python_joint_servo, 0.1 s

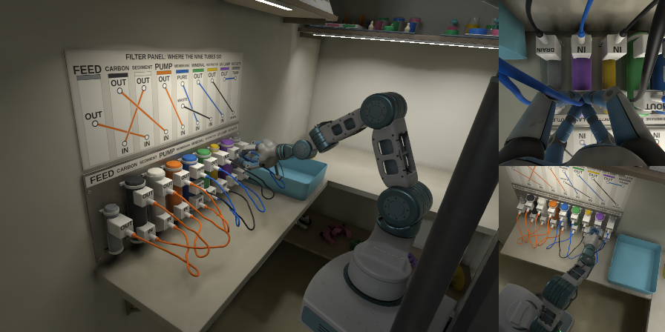R joints 79 -78 21 117 -18 -25 -59, 670 -80 1047, 90 26 -35, 4 74 67, 7, tips 0 -17 156, 16 0 156, 0 9 154, -10 0 154. Torso joints 578. Base. Camera -102 664 1472, 64 -65 -40, -68 -72 8
arm.servo_j([1.383, -1.358, 0.359, 2.043, -0.320, -0.442, -1.028])
arm.gripper.move(0.007)
arm.move_thumb(0.000, -0.017, 0.156)
arm.move_index(0.016, 0.000, 0.156)
arm.move_middle(0.000, 0.009, 0.154)
arm.move_ring(-0.010, 0.000, 0.154)
torso.move(0.578)
base.move(0.000, 0.000, 0.000)

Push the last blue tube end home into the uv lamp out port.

arm.servo_j([1.384, -1.358, 0.371, 2.040, -0.325, -0.466, -1.039])
arm.gripper.move(0.000)
arm.move_thumb(0.000, 0.006, 0.141)
arm.move_index(-0.021, 0.000, 0.128)
arm.move_middle(0.000, -0.020, 0.131)
arm.move_ring(0.019, 0.000, 0.131)
